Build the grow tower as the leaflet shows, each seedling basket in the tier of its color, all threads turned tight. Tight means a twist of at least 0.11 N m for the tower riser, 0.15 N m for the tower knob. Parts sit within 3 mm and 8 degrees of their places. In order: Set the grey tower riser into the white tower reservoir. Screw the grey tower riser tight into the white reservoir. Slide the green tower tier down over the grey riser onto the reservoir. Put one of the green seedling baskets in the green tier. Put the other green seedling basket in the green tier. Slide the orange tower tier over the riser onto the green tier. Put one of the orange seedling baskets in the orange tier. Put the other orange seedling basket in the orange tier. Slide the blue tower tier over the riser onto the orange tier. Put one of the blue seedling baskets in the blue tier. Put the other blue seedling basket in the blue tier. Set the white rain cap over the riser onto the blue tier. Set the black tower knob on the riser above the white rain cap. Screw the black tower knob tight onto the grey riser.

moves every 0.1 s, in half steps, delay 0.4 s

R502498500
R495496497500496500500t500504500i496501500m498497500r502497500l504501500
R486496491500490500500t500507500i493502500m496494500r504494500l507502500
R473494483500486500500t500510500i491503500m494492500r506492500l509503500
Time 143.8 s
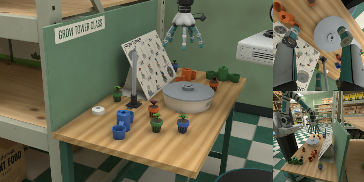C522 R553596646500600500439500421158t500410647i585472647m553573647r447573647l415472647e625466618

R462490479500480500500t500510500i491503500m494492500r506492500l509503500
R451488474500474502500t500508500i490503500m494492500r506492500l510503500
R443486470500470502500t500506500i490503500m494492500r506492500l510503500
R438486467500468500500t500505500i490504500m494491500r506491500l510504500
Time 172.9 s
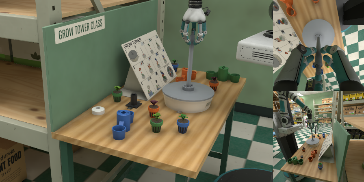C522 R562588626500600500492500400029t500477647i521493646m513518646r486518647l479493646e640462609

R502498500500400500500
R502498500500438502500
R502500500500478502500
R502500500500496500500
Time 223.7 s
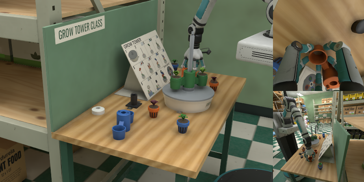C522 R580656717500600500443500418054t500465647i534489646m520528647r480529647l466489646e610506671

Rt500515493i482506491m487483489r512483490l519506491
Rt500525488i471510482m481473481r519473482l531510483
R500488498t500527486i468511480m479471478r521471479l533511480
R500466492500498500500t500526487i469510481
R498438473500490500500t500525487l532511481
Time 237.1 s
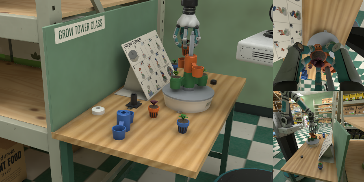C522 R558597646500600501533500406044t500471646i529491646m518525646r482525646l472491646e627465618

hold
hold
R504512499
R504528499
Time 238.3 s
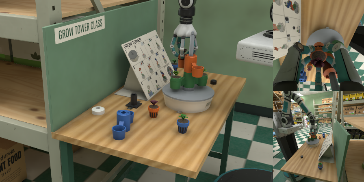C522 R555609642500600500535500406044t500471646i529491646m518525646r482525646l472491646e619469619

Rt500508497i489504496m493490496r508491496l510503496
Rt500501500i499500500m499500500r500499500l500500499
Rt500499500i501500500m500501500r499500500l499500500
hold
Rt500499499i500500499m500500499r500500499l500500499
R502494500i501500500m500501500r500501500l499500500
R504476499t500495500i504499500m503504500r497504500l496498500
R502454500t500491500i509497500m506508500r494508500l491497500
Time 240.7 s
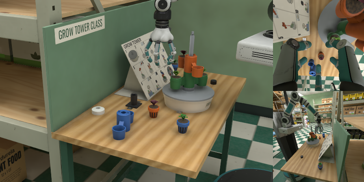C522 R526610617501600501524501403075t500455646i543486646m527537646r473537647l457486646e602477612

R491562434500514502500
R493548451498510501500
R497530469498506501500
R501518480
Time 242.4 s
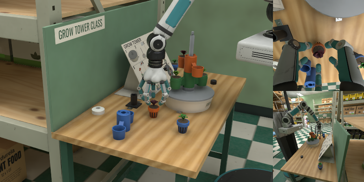C522 R519645586500600500505500400067t500458646i540487646m524534646r476534646l460487646e580500596

R502500500t500498501
Rr499501500
Rm500501500
hold
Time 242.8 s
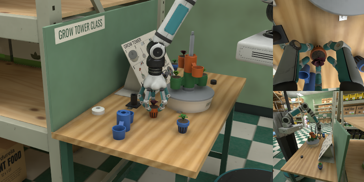C522 R519652586500600500505500400059t500461646i536488646m522530646r478530646l464488646e577505595

Rt500502500i499501500m499499500r501498500l501500500
Rt500505500i496502500m497496500r503496500l504501500
Rt500505500
Rt500505500i496501500m497496500r503496500l504501500
Rt500505500i496501500m497496500r503496500l504501500
Rt500505500i496501500r503496500l504501500
Rt500505500i496501500m497496500r503496500l504502500
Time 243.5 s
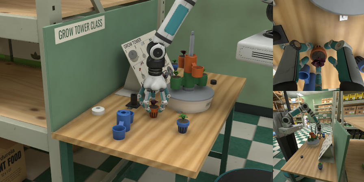C522 R519652586500600500505500400063t500460647i538488646m523532646r477532647l462488646e577505595

Rt500501500i496501500m497496500r500499500l504502500
Ri496501500m500501500l502501500
Rt500504498i498501499m498497498r503496498l504501498
Rt500511496i490504496m492489495r509488495l512504495
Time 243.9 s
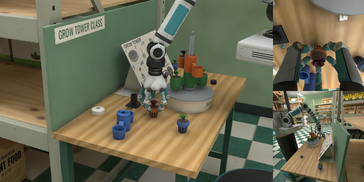C522 R519652586500600500505500400049t500468647i532490646m519527646r481527647l468489646e577505595

Rt500517493i482506491m487482490r514482490l520506490
R502494499t500518492i479507489m486480489r514480488l522507489
R506476499m486481489
R514454503500502500500i480506490
R537428509500506500500
R562410515500512500500r513481489
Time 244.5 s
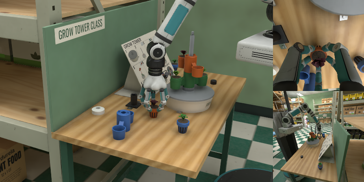C522 R519652586500600500505500400045t500470647i529491646m518525646r482525646l471491646e577505595

R578400518500514500500
R581400521500516500500
R581400523500516498500
R582400525500516498500
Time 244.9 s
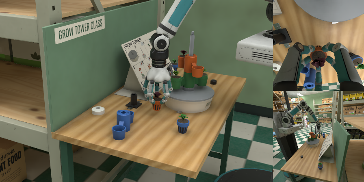C522 R524641587500600500501500400044t500470646i528491646m518524646r482525646l471491646e582497596

R584402526500516498500
R586404528500516498500
R583416534500516498500
R579432541500514498500
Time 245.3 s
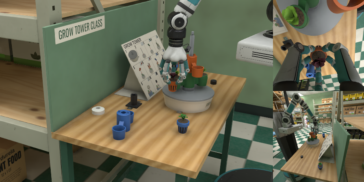C522 R539622591499600500491500400044t500470646i528491646m518524646r482525646l471491646e601478600

R565462548500510498500
R548486550500508498500
R527500543
R513504532500502498500
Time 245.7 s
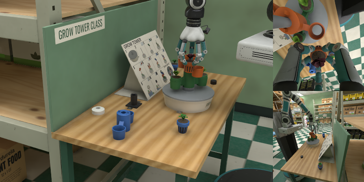C522 R559601598499600500478500402044t500470646i528491646m518524646r482525646l471491646e627465604

R506504520
hold
R503498505
R501498502i480507490m486482489l521505490
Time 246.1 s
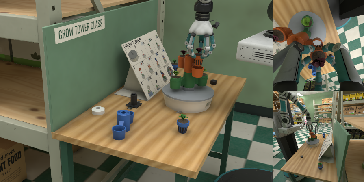C522 R567598607500600500474500404044t500470646i528491646m518524646r482525646l471491646e639462607

hold
hold
hold
R502512500
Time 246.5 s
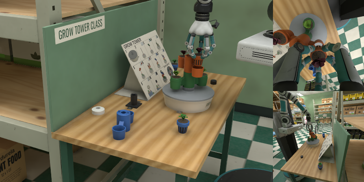C522 R568598609500600500473500404044t500470646i528491646m518524646r482525646l471491646e638462607

R502528500
R502538500
R502540500
R504534501
R504526501
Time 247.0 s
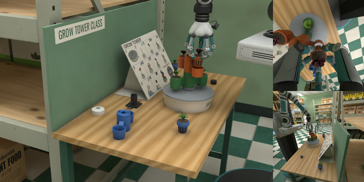C522 R567600609500600501473501404044t500470646i528491645m518525646r482525646l471491646e637462607

R504514501
R502506500
R502500500
hold
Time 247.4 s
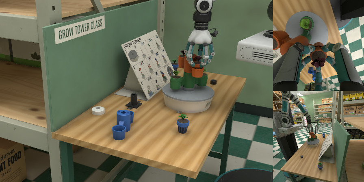C522 R567608609501600500473501404044t500470646i528491645m518525646r482525646l471491646e630464607

hold
Rt500509497i490503496m493490496r507490496l511503496
R502498500t500499500i499500500m500499500r500499500l501500500
Ri501500500m500501500r500501500l499500500
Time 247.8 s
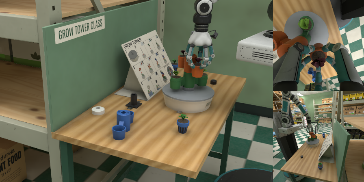C522 R568610609500600501473501404045t500470647i529491646m518525646r482525646l471491646e628465607

hold
Rt500500499i500500499m500500499r500500499l500500499
R501494502t500499500i501500500m501501500r500500499l499500500
R502476500t500495500i505499500m503504500r497504500l496498500
R502454499500502500500t500490500i509497500m506508500r494508500l491497500
R501430494500506500500t500489499i511496500m507509500r493509500l489496500
R495420485500508500500t500491500i509497501r495507500
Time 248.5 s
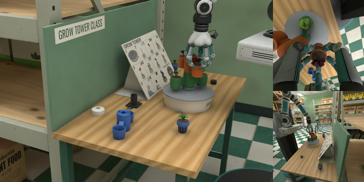C522 R568610609500600501473501404049t500468647i530490646m519526646r481527646l469490646e628465607

R481438467500510500500m503504500
R464468451500510500500
R437500444
R414522447498500500500
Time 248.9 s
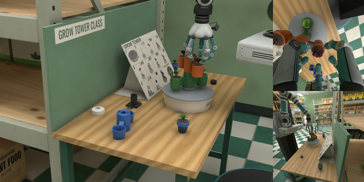C522 R567598608500600501470501404068t500457646i540487646m525534646r475534646l460487646e636462607

R402542454498496500500
R398556462
R400564462498494501500
R404568463500492502500
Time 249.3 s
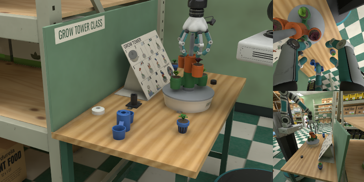C522 R557593598500600501466501406075t500454647i543486647m527537646r473537646l457486646e635463605

R406570464500492502500
R405572466500494502500
R403572467499494504500
R405572468499492504500
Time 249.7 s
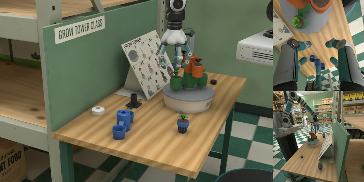C522 R537604590501600501468501405075t500454647i543486647m527537646r473537646l457486646e611472601

R407570468500492502500
R410566471498494501500
R425554476497496503500
R442542482499496504500
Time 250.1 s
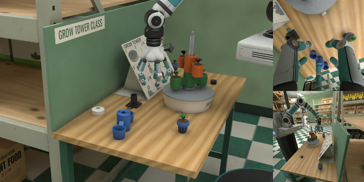C522 R514622581501600501474501403075t500454647i543486647m527537646r473537646l457486646e590488595

R462528489
R477518495500498502500
R488506497
R496502499
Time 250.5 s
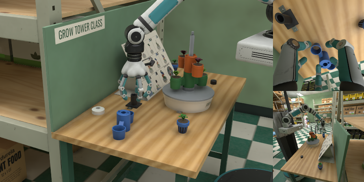C522 R496635575501600500478500402075t500454647i543486647m527537646r473537646l457486646e576508592

hold
hold
hold
R502512500t500504500i496501500m498498500r502498500l503501500
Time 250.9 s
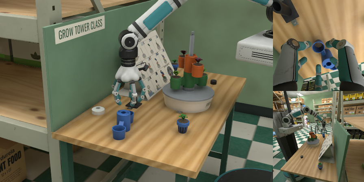C522 R491639574501600500479500402075t500454647i543486647m527537646r473537646l457486646e573516591

R502528499t500505500i495501500m497496500r503496500l504502500
R504546499t500505500i495501500
R504552501t500501500i499500500m500499500r500499500l501500500
R504550501t500506498i492503497m496494498r504494498l507502498
R502540500t500501500i499501500m500499500r500499500l501500500
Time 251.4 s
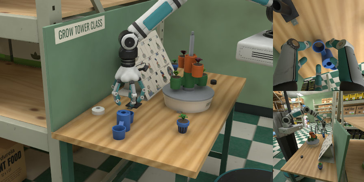C522 R491640574500600500479500402074t500455647i543486647m526536646r474536646l457486646e572517590

R502528500t500502500i498501500m499499500r501499500l501501500
R502518500t500498501i503499501m501501501r499501501l499500501
R502508500l500500501
hold
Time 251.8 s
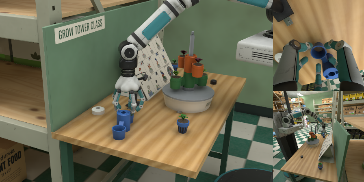C522 R491651574501600500479500402064t500460646i537488646m524533646r476532646l461487646e570524590

hold
hold
Rt500504500i497501500m498498500r502498500l503501500
Rt500505500i496501500m497497500r503497500l505501500
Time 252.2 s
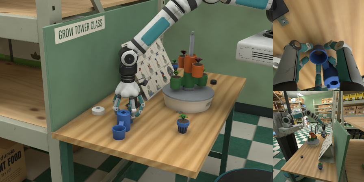C522 R491656574500600500479500402063t500461647i537488646m523532646r477532646l462488646e569528590

Rt500505500i496501500m497497500r503497500l505501500
Rt500505500i496501500m497496500r503496500l505502500
Rt500505500i496501500m498496500r503496500l505502500
Rt500505500i496501500m498496500r503496500l505502500
Rt500503500i496501500m497496500r503496500l502501500
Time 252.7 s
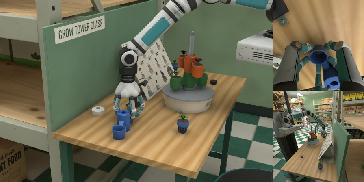C522 R491656574500600500479500402057t500464647i535489646m522530646r478530646l466489647e569528590

Rt500505498i494502498m496495498r503495498l507502497
Rt500514493i481506491m488484491r511484491l520506490
Rt500523487i470510482m481474482r519474482l531510481
R506488501t500525486i467511480m480472479r520472479l534511479
R511468505500502500500t500524487i469511481m480472480r520472480l533511480
R528444513500508500500i469510482
